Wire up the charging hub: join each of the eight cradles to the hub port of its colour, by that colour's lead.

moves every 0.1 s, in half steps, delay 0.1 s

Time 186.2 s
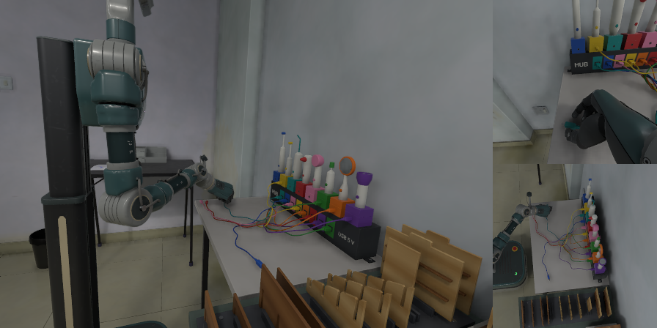C510 R480578503501576565600497502012t515527625i515566625m506543574r490540566l478540559e425550393

R498510499
R498508499
R498498501t499500499
hold
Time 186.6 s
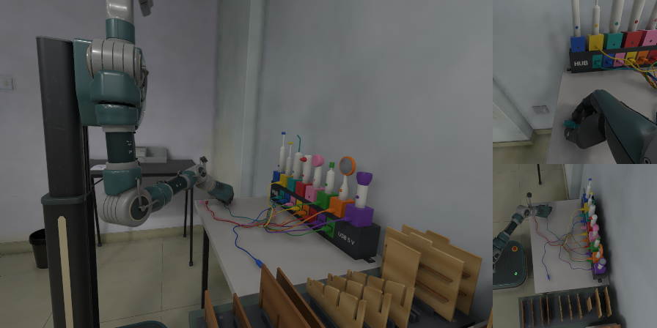C510 R480578503501576565600497502012t516528625i515566625m506543574r490540566l478540559e425550393

hold
hold
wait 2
R499504498500496500500t500502500i500497500
R499510496502494501500t500503500i500496500
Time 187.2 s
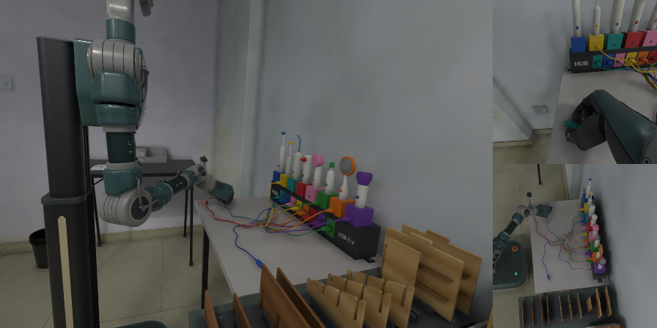C510 R480578503501576565600497502012t515528624i515566625m506543574r490540566l478540559e425550392

Ri500495500
Rt498503500i500495500
Rt498503500i500495500
Rt498503500i500494500
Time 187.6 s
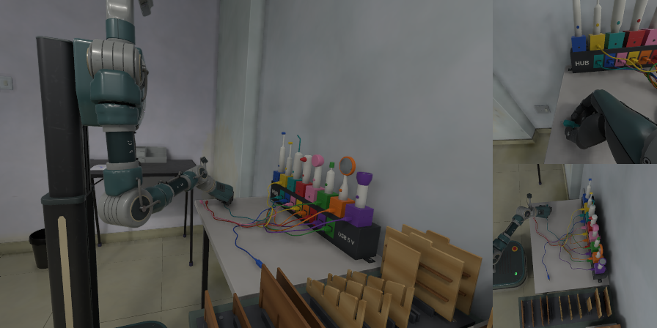C510 R480579502499575566600497504007t517530624i516561626m506543574r490540566l478540559e426550391

Rt498504500i501494500
Rt498504500i501494500
Rt498504500i501493499
R498504501t498503499i500495498
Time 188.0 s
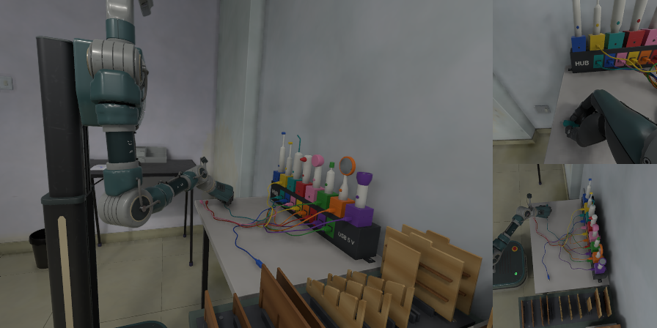C510 R480579502499575566600497504002t517533625i516557627m506543574r490540566l478540559e426550391

R505490504t498507497i501491496m501500498r500500498l501500499
R514474508498502499500t499511496i502488495m501500497r500500497l501500497
R522454511499512502500t501510497i502491497m500500497r500500497
R524442509501524502500t501506498i501495498m500500497r500500497l500500498e510500536
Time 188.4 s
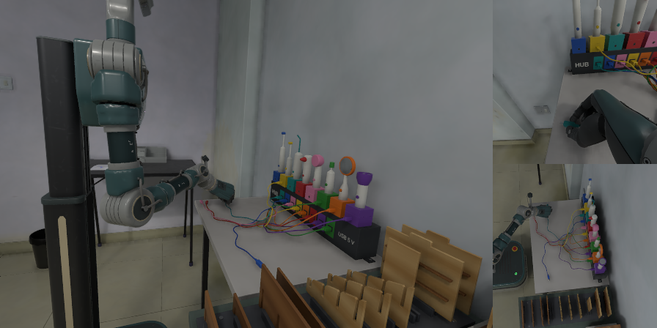C510 R482575503500575566600497503001t515533624i516555625m507543571r490540564l479540557e427550394

R528432511501532502500t501505499i501496499m500500497r500500497l500500498e518498543
R533428510501534502500m500500497r500500497l500500498e526494552
R535426508503536505500i501494498r500501498l500501498e527492556
R538426507503538505500i500494498m500501498e535488558
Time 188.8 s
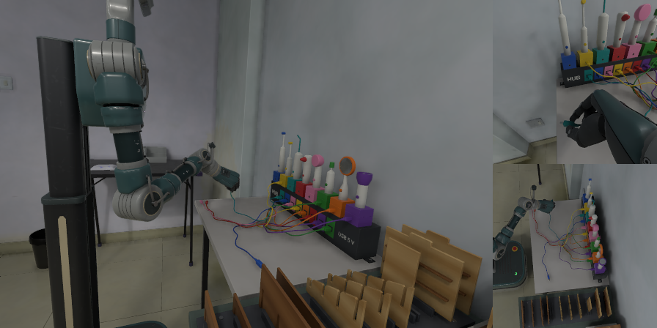C510 R488562505512575566598500483001t516533624i517556626m506543568r490540561l479540555e430550402

R539428501501536502500e548484554
R539432495501536502500e561478548
R544442480503536503500e565476532
R548454466503538505500e566476516
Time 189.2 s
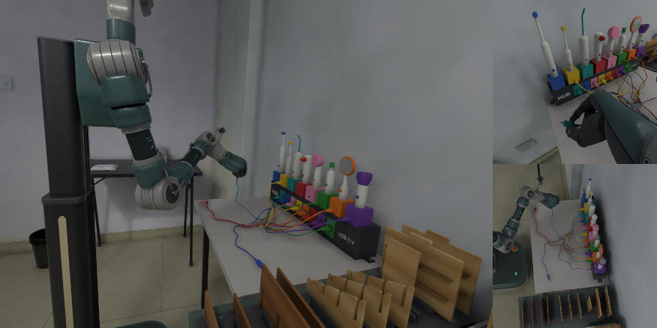C510 R499545504529574561588504453002t516533624i516555626m506544566r490541560l479541554e444545414

R549474450501538504500e554480502
R549492442501536502500t501506498e529490494
R551500440503536503500t501505499i501495499e514496496
R556500446503536505500e525490499
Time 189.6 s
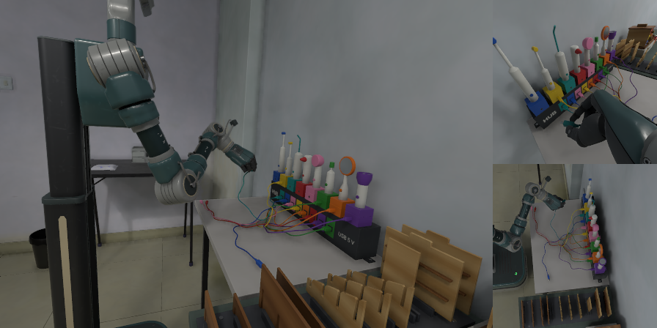C510 R509541494541574554574507433002t516533624i516555626m506544566r490541560l479541554e451543414

R563502452501536504500i501495498e539482501
R565508457501538504500e533482508
R566520470501538502500e528482517
R562532483503536503500e534476519
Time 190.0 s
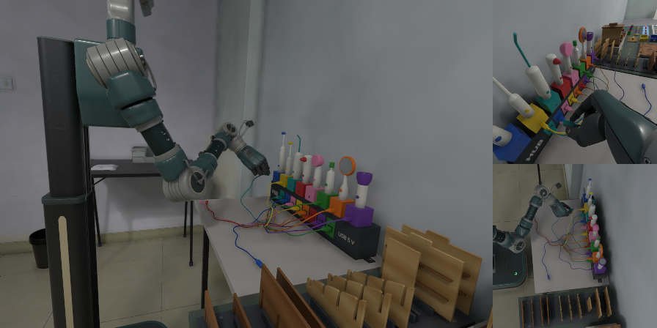C510 R525542482553574541550512414002t517533624i516555626m506544566r490541560l479541554e458539416

R552540493503532503500e533474521
R540540499501526502500t501506498i501494498e533474521
R525532506499514502500t501508498i501493498r500501499l500500499e528480512
R515522505t501509497i501492497m500500498r500501498e520486504
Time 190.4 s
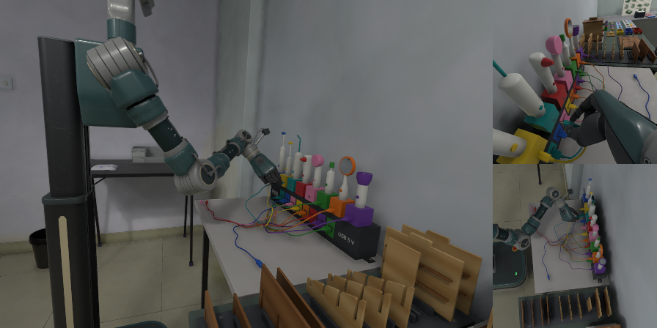C510 R536551480559575530530514406001t517533624i516555625m506544566r490541560l479541554e465534419

R506512502500500500500t501507498i501493498l500501498e509492498
Rt501504499i501495499m500500499l500500499
Rt500504499m500500501r499500500l500500501
Rr499500501
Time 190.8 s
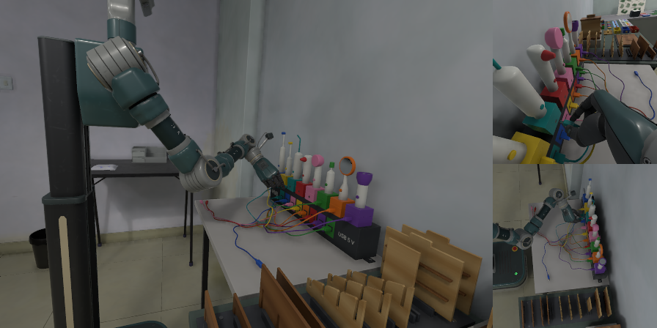C510 R538553481559575529529514405002t517533624i516556626m507544565r490542558l478541552e466533419

hold
R504498501498498506500t500505499
R508496502497494510500
R509496505
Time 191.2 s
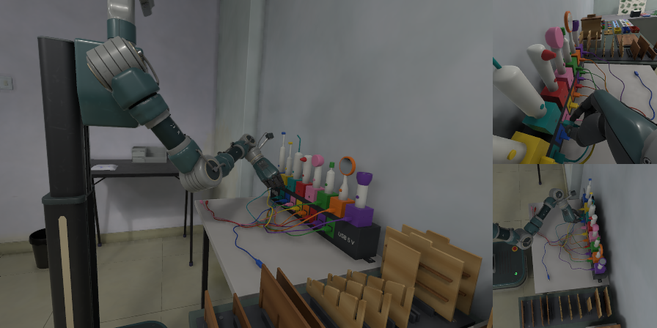C510 R539553481557577529530514406002t517533624i516556626m506544566r490542559l478541553e467532419

R509498505
R507500504
R505500504
R503498503
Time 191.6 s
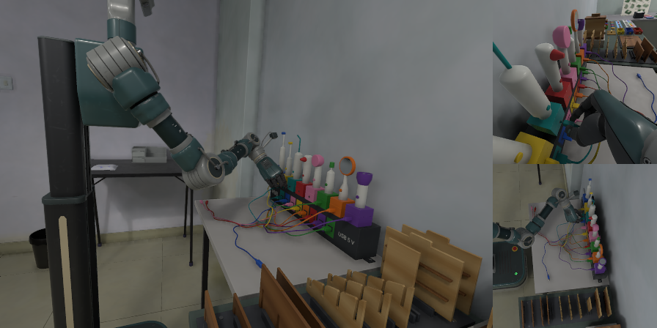C510 R541553481555578530531514406002t517533624i516556626m506544566r490542559l478541553e468531420

hold
Rt501506498i501493497
Rt501508498i501491497m500500499r500501499l501500499
Rt501509497i501490496m500500498r500501498l501500498
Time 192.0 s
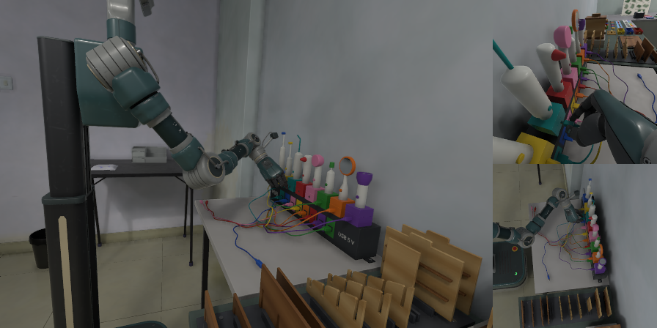C510 R541553482555578530531514406001t517533624i516555626m507544566r490542559l478541553e468531420

Rt502513496i502487495
R501500504t503522491i504479490e510494503
R505500506501502498500t504528488i506473486e514490502
R508500507501504496500r500500499e515488505
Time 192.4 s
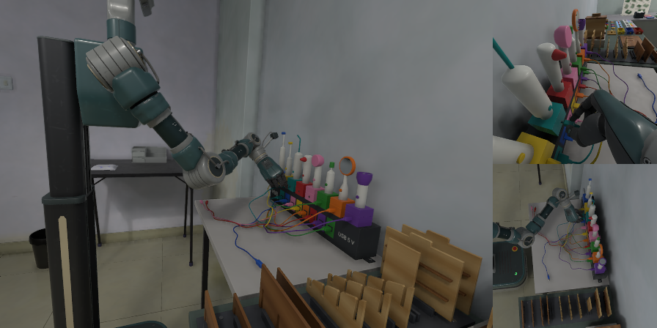C510 R541553482555578530531514406000t517534624i516555625m507545564r490543557l479541552e469530420

R510500507501506496500i506472486m500500499l500501500e513486506
R512500510501506496500e514484508
R511500512502506494500r500501499e514484510
R511500512502506494500e511486512
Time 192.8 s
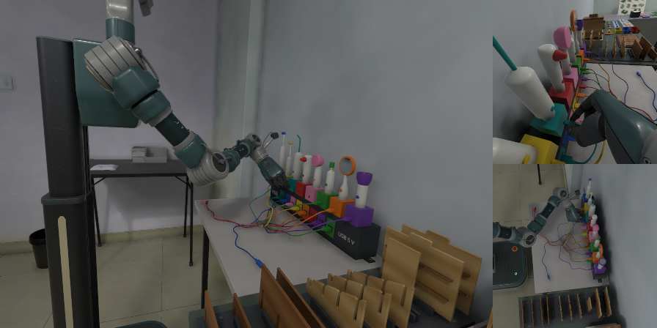C510 R543553483558576528527514405000t516536623i516555626m507545563r490543556l478542551e472527422

R512500514501506496500e512484516
R514500517501508496500e513480519
R516500517502508494500t504525489i506469484e511480518
R516500515
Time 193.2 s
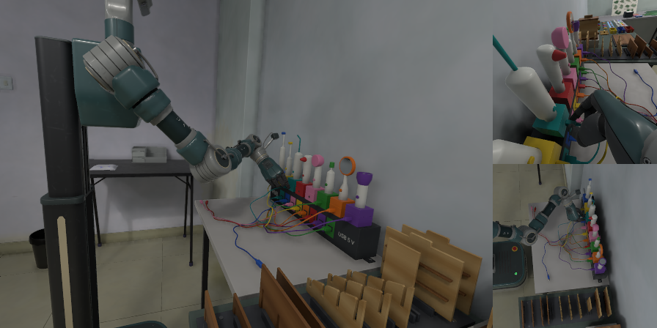C510 R543553484562575524522514403000t514538623i516557626m507545563r490543556l478542551e474524424

hold
hold
R504500501t505517493i505475489e508498488
R497500491t502506498i502491497e507504477
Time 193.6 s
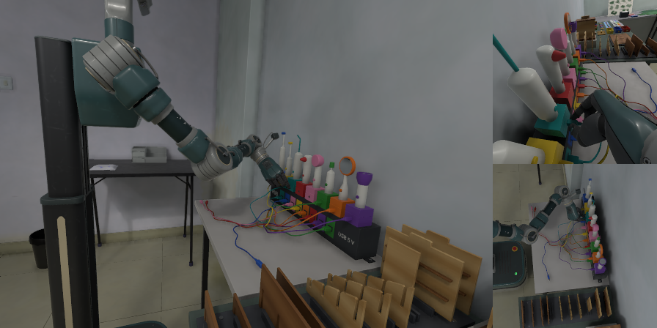C510 R543553484562574524520514403000t512539622i516558626m507545563r490543556l478542551e474524424

R497500491t499500500i500501500e503504482
Rt499500500i500502500
Rt500500499i500502500
Rt500499499i499502500
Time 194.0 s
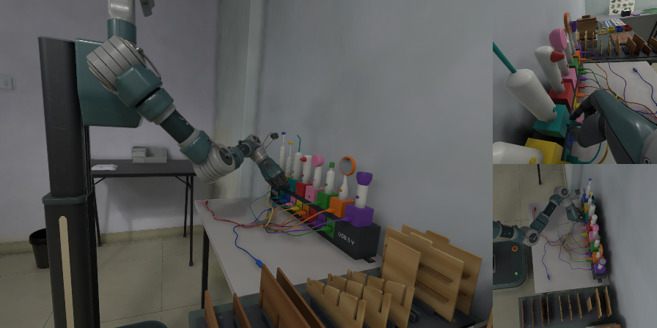C510 R543553483563574525522514403001t512536623i516560626m507545563r490543556l478542551e475525421

Rt501495500i499507500m500500502r500499501l500499501
R496498499t502491501i499507499m500499505r500500503l500500503
R487488496500498500500t503490501m500499504r500499504l500499504
R475478494499494498500t502495501m500497505r500497505l501497504
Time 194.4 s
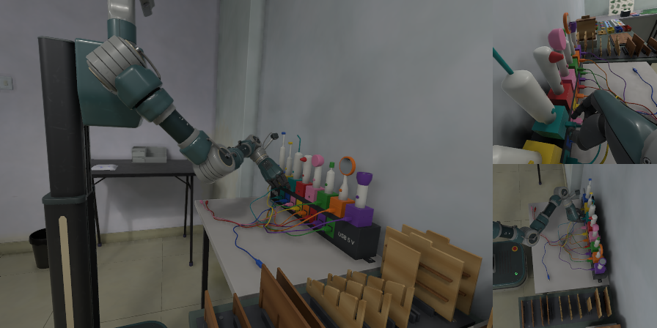C510 R543552482563574525521514403011t513528623i515566626m507544567r490543558l478542553e475525420

R461472492497484497500t501500501m500498504r500497504l501498504
R453468490497474495500t500503501i500499500r500499504l501499503
R444470492498468493500i500499500m500500502r500501503
R435476495498464493500t500501500m500501502r500500502l500500502e499514441
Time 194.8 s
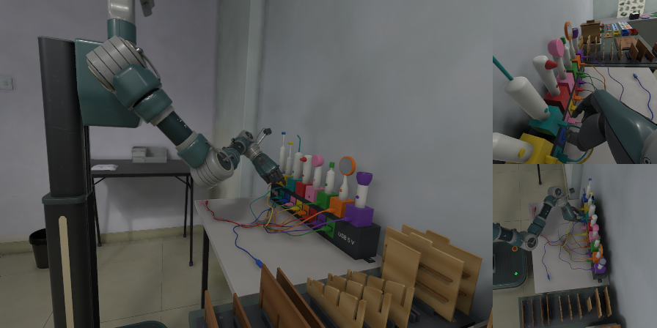C510 R534546481561572533535512407012t515527624i515567625m507541571r490540564l479539558e474529411

R429484500497464495500r500500502e498512445
R428494503499464496500e494512450
R426502509501462496500m499501501e490512451
R428508512501462496500e489510453
